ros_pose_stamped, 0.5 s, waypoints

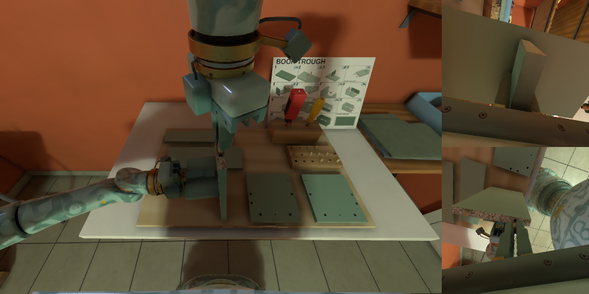R 335 -2 352, 0 0 -100, -87 -49 0, 6. L 372 28 165, 10 -100 2, 0 2 100, 15. Base. Head 0 50. Camera 148 0 554, 64 0 -77, 0 -100 0
right_pose: {position: {x: 0.3346, y: -0.0023, z: 0.3518}, orientation: {x: -0.864, y: 0.504, z: -0.001, w: 0.001}}
right_gripper: {position: 0.0062}
left_pose: {position: {x: 0.3724, y: 0.0281, z: 0.1651}, orientation: {x: 0.698, y: 0.033, z: 0.035, w: 0.715}}
left_gripper: {position: 0.0146}
base: {forward: 0.0000, left: 0.0000, turn_left: 0.000}
head: {pan: 0.003, tilt: 0.872}

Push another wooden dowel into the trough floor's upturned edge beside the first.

right_pose: {position: {x: 0.3360, y: -0.0014, z: 0.3419}, orientation: {x: -0.864, y: 0.504, z: -0.001, w: 0.001}}
right_gripper: {position: 0.0000}
left_pose: {position: {x: 0.3726, y: 0.0286, z: 0.1600}, orientation: {x: 0.704, y: 0.033, z: 0.035, w: 0.708}}
left_gripper: {position: 0.0000}
base: {forward: 0.0001, left: 0.0000, turn_left: 0.000}
